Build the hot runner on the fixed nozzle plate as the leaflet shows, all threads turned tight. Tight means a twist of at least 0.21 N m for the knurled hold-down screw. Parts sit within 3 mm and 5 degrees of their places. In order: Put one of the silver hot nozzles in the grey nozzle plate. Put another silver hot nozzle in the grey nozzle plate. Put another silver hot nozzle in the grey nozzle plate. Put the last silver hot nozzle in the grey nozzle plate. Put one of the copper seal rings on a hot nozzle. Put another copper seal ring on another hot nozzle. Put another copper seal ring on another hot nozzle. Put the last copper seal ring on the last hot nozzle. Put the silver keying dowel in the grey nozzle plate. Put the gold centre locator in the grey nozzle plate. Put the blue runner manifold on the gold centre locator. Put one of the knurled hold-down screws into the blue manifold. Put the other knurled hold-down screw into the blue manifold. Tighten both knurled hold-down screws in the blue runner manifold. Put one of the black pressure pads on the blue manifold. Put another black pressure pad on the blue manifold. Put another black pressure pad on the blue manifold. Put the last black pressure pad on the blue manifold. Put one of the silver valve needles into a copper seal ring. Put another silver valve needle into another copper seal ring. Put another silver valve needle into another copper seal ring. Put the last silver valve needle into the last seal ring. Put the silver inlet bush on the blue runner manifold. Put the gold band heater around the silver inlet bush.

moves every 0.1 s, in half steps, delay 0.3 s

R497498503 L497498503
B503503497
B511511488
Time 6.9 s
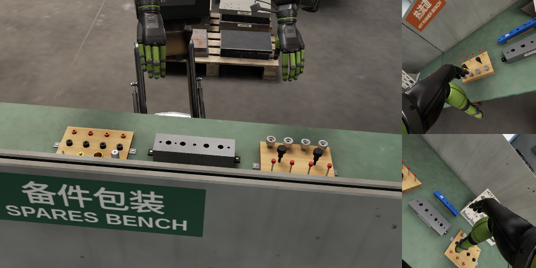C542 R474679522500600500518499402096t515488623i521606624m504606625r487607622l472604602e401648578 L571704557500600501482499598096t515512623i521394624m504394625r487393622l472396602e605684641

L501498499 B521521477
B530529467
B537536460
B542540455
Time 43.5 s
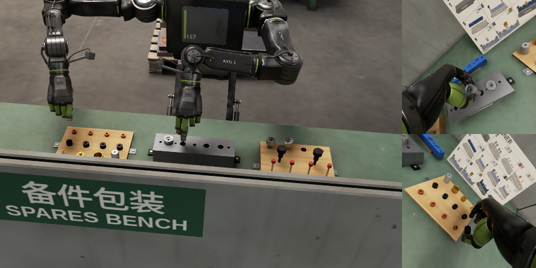C542 R400742533500600500518500402012t517528606i518566608m506543574r490540566l478539560e377694630 L493734513501600503508497600022t515473624i524437625m507436625r490457556l479462554e571695543

L502508496511500501500
L503504497504500499500
L503502500501500499500
hold
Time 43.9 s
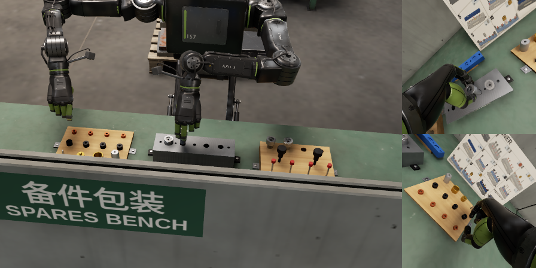C542 R400742533500600500518500402012t517528606i518566608m506543574r490540566l478539560e377694630 L493737511501599513508487599022t515473624i524437625m507436625r490457556l479462554e570696543

L503500500499500501500
L503500500496500501500
L504500504490500501500
L502498509486500502500
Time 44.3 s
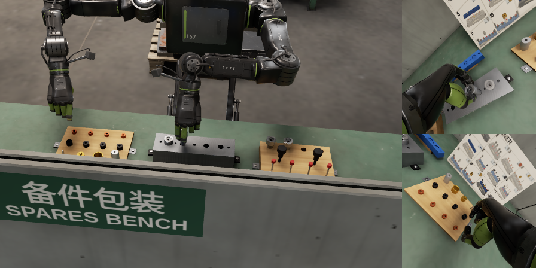C542 R400742533500600500518500402012t517528606i518566608m506543574r490540566l478539560e377694630 L493738511501599515508485599022t515473624i524437625m507436625r490457556l479462554e570696543

L502498511483500502500
L502498511484500500500
L502498509490500501500
hold
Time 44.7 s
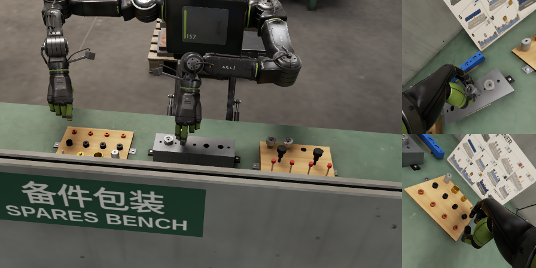C542 R400742533500600500518500402012t517528606i518566608m506543574r490540566l478539560e377694630 L493738512500600507508493599022t515473624i524437625m507436625r490457556l479462554e571697543

hold
hold
L501508501
L503522503
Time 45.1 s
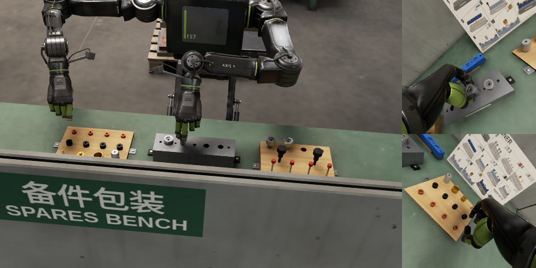C542 R400742533500600500518500402012t517528606i518566608m506543574r490540566l478539560e377694630 L493738513500600501508499600022t515473624i524437625m507436625r490457556l479462554e572697543

L503532503
L503532500
L503524500
L501512501
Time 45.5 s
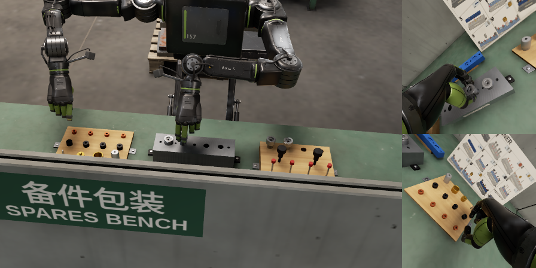C542 R400742533500600500518500402012t517528606i518566608m506543574r490540566l478539560e377694630 L493742513500600501508499600022t515473624i524437625m507436625r490457556l479462554e572699543

L503504503
hold
hold
Lt502478494i498511497m499511496
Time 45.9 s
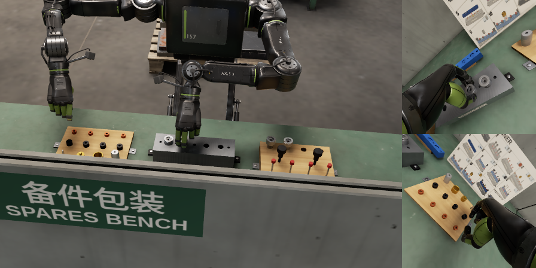C542 R400742533500600500518500402012t517528606i518566608m506543574r490540566l478539560e377694630 L493747513500600501508499600022t515473624i524437625m507436625r490457556l479462554e572702544

Lt501493499i499504499m500504499
Lt500501500i500499500m500499500
Lt500503500i500497500m500497500
Lt500504499i500495499m500495499
L501498501t500514499i500484499m500485499r500502504l500500502
Lt500511500i500486500l500500503
Lt500508500i500491500m500491500r500502507
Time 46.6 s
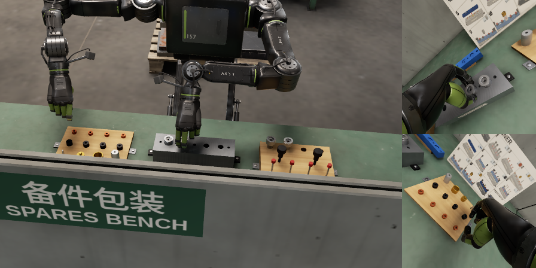C542 R400742533500600500518500402012t517528606i518566608m506543574r490540566l478539560e377694630 L493747513500600501508499600026t515475625i524435626m507434626r490457556l479462554e572702544

Lt500501500m500498500r500500504
Lr500500503l500499501
Lr500500502
Ll500499501
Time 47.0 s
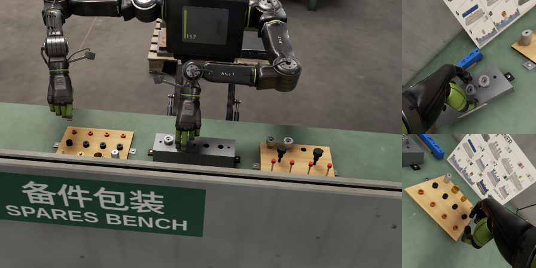C542 R400742533500600500518500402012t517528606i518566608m506543574r490540566l478539560e377694630 L493747513500600501508499600052t515487624i524420625m507420625r490459560l479462557e572702544

Lr500500502l500500501
Lr500500502l500500501
L501496501l500500501
L501484501r500501501
L507470502e501480499
L527460503e521474500
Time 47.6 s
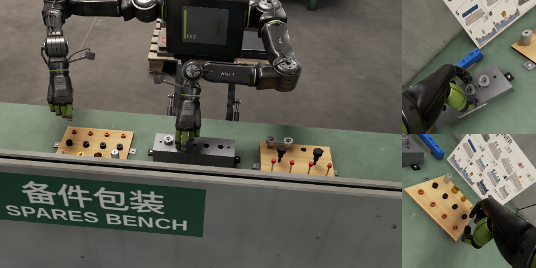C542 R400742533500600500518500402012t517528606i518566608m506543574r490540566l478539560e377694630 L493747513500600501508499600051t515486624i524421625m507420625r490459565l479462559e572702544

L554458503e545474503
L583472507
L604488506
L612496505
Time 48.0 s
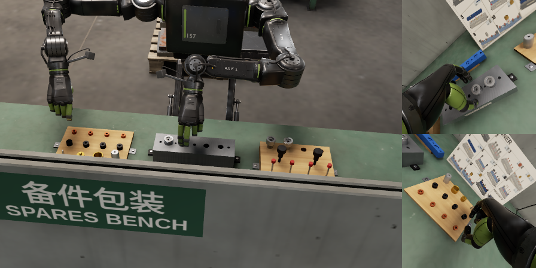C542 R400742533500600500518500402012t517528606i518566608m506543574r490540566l478539560e377694630 L496741513500600500508500600051t515486624i524421625m507420625r490460566l478461559e574698544

L612500505
L610498507e599498549
L610498507e596492557
L613500507e592492565
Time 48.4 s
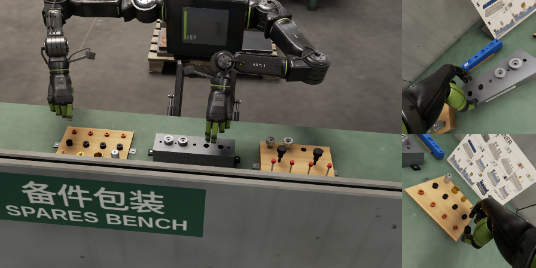C542 R400741533500600500518500402012t517528606i518566608m506543574r490540566l478539560e377695630 L519738514500600500508500600051t515486624i524421625m507420625r490460566l478461559e594698548

L613502507
L612498505
L612496505
L610498507
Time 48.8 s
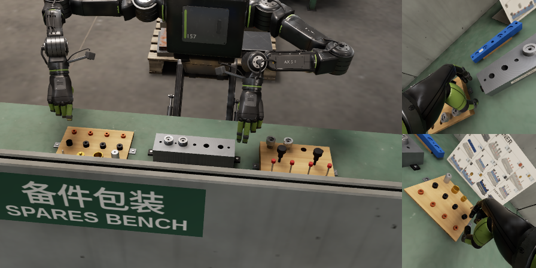C542 R400742533500600500518500402012t517528606i518566608m506543574r490540566l478539560e377694630 L543739515500600500508500600051t515486624i524421625m507420625r490460566l478461559e616697561

L607500507
L590508506
L565514504499500501500
L532518503
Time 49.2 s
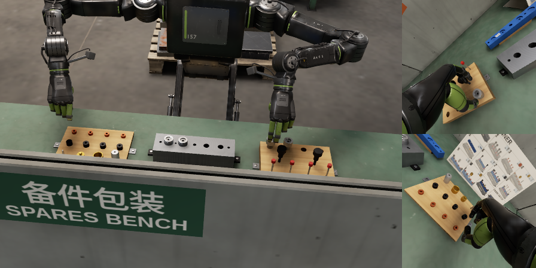C542 R400742533500600500518500402012t517528606i518566608m506543574r490540566l478539560e377695630 L564738516500600500508500600051t515486624i524421625m507420625r490460566l478461559e632696579

L510518502
L500512500
hold
hold
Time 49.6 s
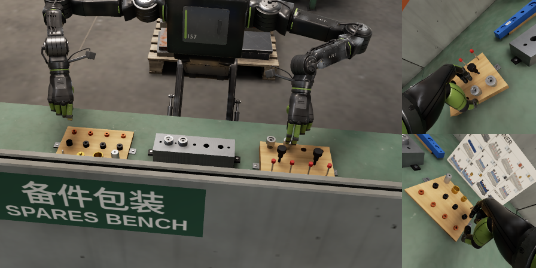C542 R400741533500600500518500402012t517528606i518566608m506543574r490540566l478539560e377695630 L578742517499600500509500600051t515486624i524421625m507420625r490460566l478461559e639696592

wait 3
L499498501
hold
L500498500
L500498500
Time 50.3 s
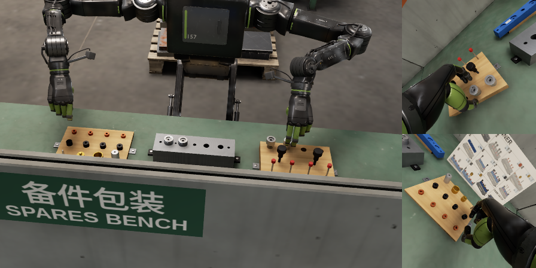C542 R400742533500600500518500402012t517528606i518566608m506543574r490540566l478539560e377695630 L578743517500600500508500600051t515486624i524421625m507420625r490460566l478461559e639696592

hold
L501500501t500495500i500505500m500505500
L501508501
L500518500i500505500m500505500
L500522500t500496500i500505500m500505500
L501520501i500504500m500505500
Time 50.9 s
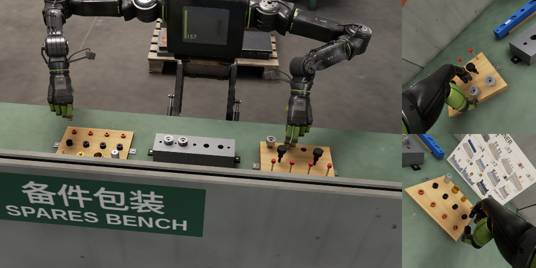C542 R400742533500600500518500402012t517528606i518566608m506543574r490540566l478539560e377695630 L578743517500600500508500600049t515485624i524421625m507421625r490460566l478461559e639697592

L503512500t500497500i500504500m500505500
Lt500497500i500504500m500505500
Lt500497500i500504500m500505500
Lt500497500i500504500m500505500
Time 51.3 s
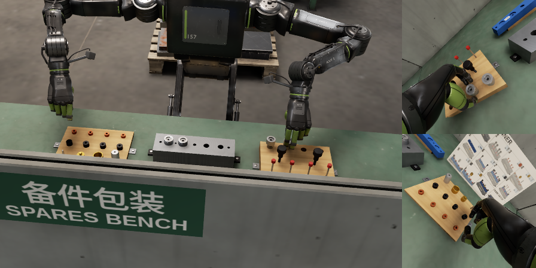C542 R400742533500600500518500402012t517528606i518566608m506543574r490540566l478539560e377695630 L578747517500600500508500600037t515480624i524428625m507428625r490460566l478461559e639698591

Lt500496500i500504500m500505500
Li500504500m499500500
Lt499496500i500504500m500499500
Lt500499500i499500500m500502499
